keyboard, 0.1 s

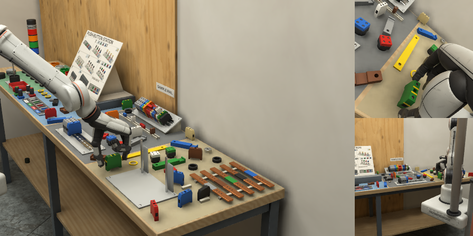R -226 712 1536, 0 100 0, 82 0 58, 45, tips 21 21 177, 21 112 178, 9 62 105, -14 57 94, -31 55 85. Base. Camera 1532, 0 34 94, 100 0 0

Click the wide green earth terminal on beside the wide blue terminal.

> x1 thumb 0 3 0 index 0 -3 0
